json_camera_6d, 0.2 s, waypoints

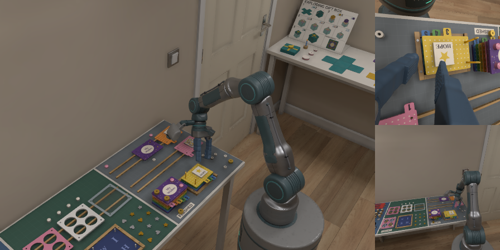R 55 156 1884, 1 99 15, -84 8 -54, 36. Base. Camera 2148, 4 -79 -61
{"arm": {"position": [0.055, 0.156, 1.884], "rotation": [0.548, 0.120, -0.828, -0.837, 0.085, -0.541], "gripper": 0.036}, "base": [0.000, 0.000, 0.000]}

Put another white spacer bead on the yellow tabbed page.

{"arm": {"position": [0.067, 0.130, 1.940], "rotation": [0.258, -0.268, -0.928, -0.966, -0.097, -0.241], "gripper": 0.025}, "base": [0.000, -0.001, 0.000]}
